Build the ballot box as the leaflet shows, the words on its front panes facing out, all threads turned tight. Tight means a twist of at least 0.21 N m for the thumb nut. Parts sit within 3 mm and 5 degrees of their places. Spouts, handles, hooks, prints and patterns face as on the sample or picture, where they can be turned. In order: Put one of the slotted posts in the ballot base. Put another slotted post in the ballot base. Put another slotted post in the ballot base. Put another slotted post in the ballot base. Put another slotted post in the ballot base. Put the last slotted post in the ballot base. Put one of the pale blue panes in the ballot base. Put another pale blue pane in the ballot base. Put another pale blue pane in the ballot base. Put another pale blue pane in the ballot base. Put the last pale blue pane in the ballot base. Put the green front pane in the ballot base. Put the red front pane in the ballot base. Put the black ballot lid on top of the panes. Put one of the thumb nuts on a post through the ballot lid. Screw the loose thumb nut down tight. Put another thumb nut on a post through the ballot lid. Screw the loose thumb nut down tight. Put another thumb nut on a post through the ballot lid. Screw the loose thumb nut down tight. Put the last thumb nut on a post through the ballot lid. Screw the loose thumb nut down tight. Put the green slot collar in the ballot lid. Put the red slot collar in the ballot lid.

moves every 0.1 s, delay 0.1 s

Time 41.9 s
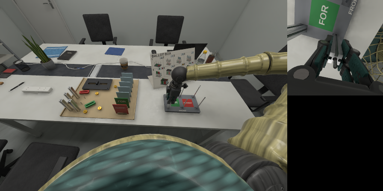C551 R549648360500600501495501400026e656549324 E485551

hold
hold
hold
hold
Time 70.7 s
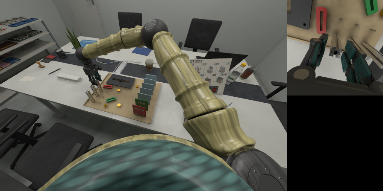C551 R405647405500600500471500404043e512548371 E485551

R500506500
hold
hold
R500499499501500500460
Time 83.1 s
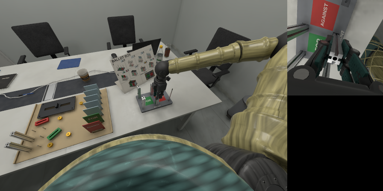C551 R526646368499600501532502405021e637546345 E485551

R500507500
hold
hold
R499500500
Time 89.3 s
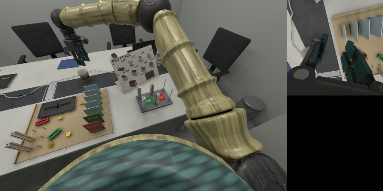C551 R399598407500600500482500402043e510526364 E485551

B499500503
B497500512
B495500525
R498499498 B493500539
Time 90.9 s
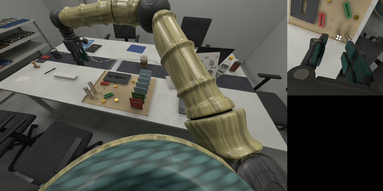C551 R398598406500600501482501402043e510526364 E485551

R502500502 B498500509
R503500501
hold
hold
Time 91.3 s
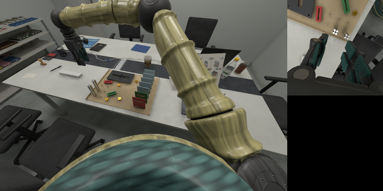C551 R399598407500600501482500402043e510526364 E485551

R499500500
hold
hold
hold
Re502506503
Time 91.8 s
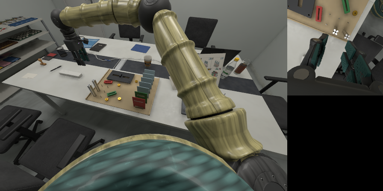C551 R399598407500600500482500402043e510526364 E485551

Re505518509
R499500499e507528513
Re506528512
Re504529511
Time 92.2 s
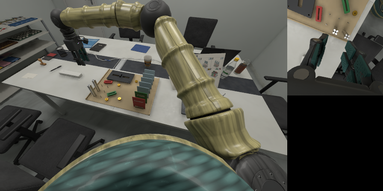C551 R399598407500600500482500402043e513536368 E485551

Re503532510
Re502533509
R500500500e499533508
Re499532506
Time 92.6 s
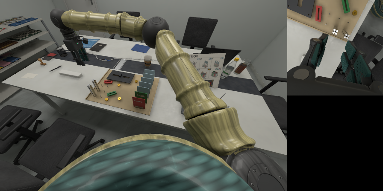C551 R399598407500600500482500402043e513550372 E485551

R499500499e497532504
Re495534503
Re493532502
Re495529500
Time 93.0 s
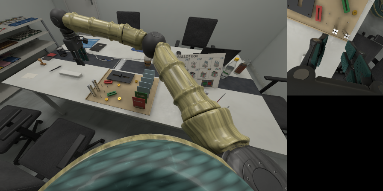C551 R399598407500600500482500402043e512565373 E485551

hold
hold
hold
hold
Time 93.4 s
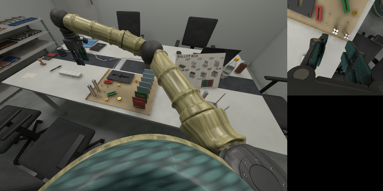C551 R399598407500600500482500402043e511568373 E485551

hold
R500506500e501496501
R500514500e506494501
R500527499e507492502
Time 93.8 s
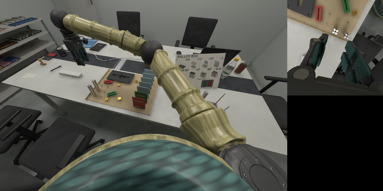C551 R399601407500600500482500402042e512567374 E485551

R500539499
R500544500
R500548500e504524502
R500542500500503500500e503523501
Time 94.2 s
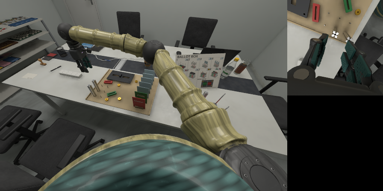C551 R399618407500600500482500402043e514572375 E485551

R500534499500506500500
R500524499500506500500e501513500
R500515499500504500500e500510500
R499508499e500507499
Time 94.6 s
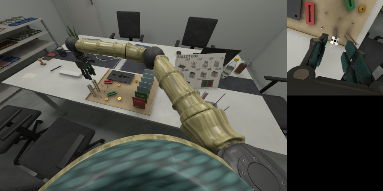C551 R399631407500600500474500403043e514578375 E485551

R500503500500501500500
hold
R500501499
hold
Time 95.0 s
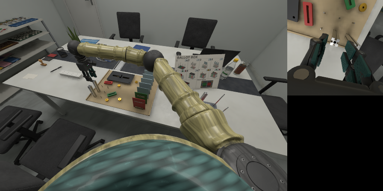C551 R399634407500600500473500404043e514580375 E485551

hold
R499499499
R499499499
hold
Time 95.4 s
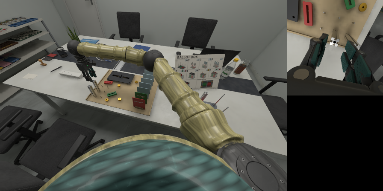C551 R398634406500600500473500404043e514580374 E485551

hold
R501504500
R501510500
R502519501500500501500
R502525501e505516500
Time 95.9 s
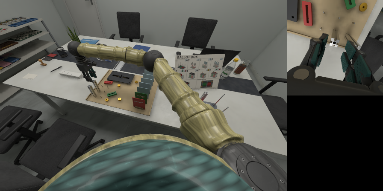C551 R399637406500600500473500404042e515582375 E485551

R502528501e503519499
R501526500
R500520499
R500513500
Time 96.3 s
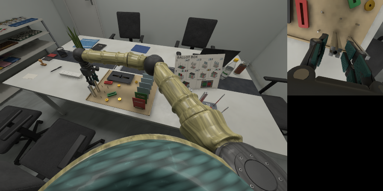C551 R399648407500600500473500404043e515588374 E485551

R500506500
hold
hold
R500499500500500500460
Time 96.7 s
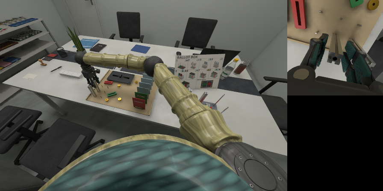C551 R399651407499600500473500404043e515589374 E485551

R500499500500500500460
R500500500500500500460
R500500500500500500471
hold
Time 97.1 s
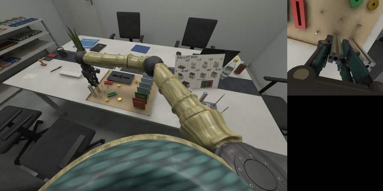C551 R399651407499600500473500404021e515589374 E485551

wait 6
R500501500
hold
hold
R500498500
R500494500
R500491500e501499500
R500490500
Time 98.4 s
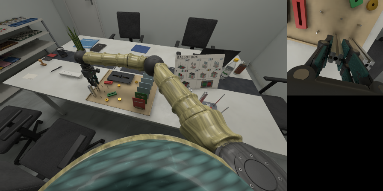C551 R399649407499600500473500404021e515588374 E485551

R500490500
R500490500
R500490499
R500490499
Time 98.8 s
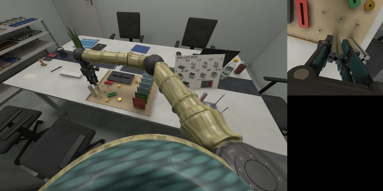C551 R400646407499600500473500404021e515587374 E485551

R500488500
R500483500e498494501
R500471500e499488501
R500459500e499480501
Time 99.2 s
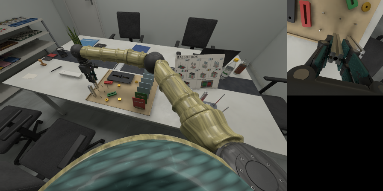C551 R399637407499600500473500404021e515581375 E485551

R502449500
R504448498e503473501
R513448498e510476503
R523452497e521478505
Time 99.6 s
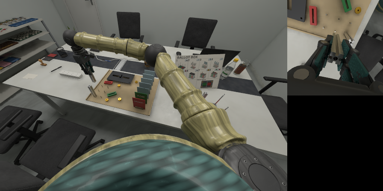C551 R402614406499600500473500404021e518570376 E485551

R535461495e535481507
R545472492e546479508
R552485491499500499500e554479507
R555493491e557486505
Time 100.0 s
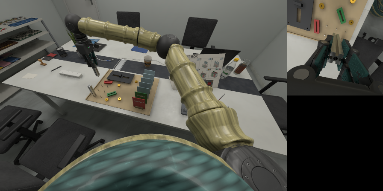C551 R420601403499600501473501404021e537561379 E485551

R555499491e555500504
R555501491e554504502
R555501491e554503499
R555502490e554503496
